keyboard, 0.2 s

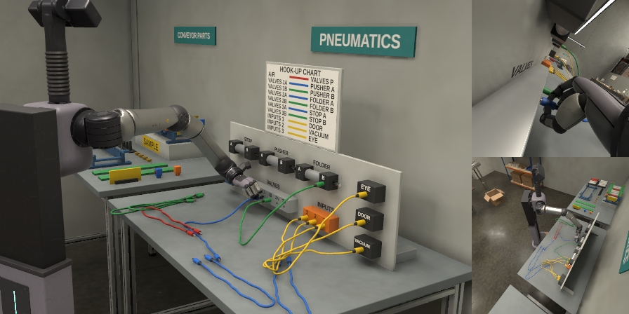R 89 585 1840, 53 82 -19, 31 -40 -86, 3, tips 12 27 90, 16 47 92, 5 38 52, -9 36 47. Base. Camera 1488, 0 23 97, 100 -1 0

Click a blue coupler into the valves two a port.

> x3 thumb 1 3 -4 index 1 -3 -4
